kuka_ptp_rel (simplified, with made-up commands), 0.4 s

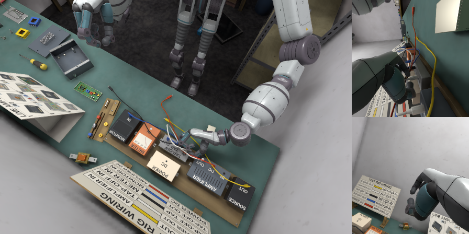R joints 44 20 -16 134 11 -77 37, 683 -98 1235, 61 30 -73, 78 -5 63, 5, tips 24 40 133, 26 77 135, 9 54 93. L joints 50 46 -44 77 124 -42 -146, 817 252 875, 82 -30 -48, 30 95 -8, 8, tips 24 -38 134, 26 -80 135, 9 -54 93. Torso joints 528. Base. Camera 932 238 1650, -31 -11 -94, -40 92 3

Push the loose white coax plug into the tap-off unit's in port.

R: GRIP(5.1)
L: PTP_REL {A1 0.00, A2 0.09, A3 0.04, A4 0.11, A5 0.00, A6 -0.01, A7 0.09}
L: GRIP(2.1)
L: SET_thumb({thumb_x -0.2, thumb_y -5.1, thumb_z -0.6})
L: SET_index({index_x 0.3, index_y 5.3, index_z 0.7})
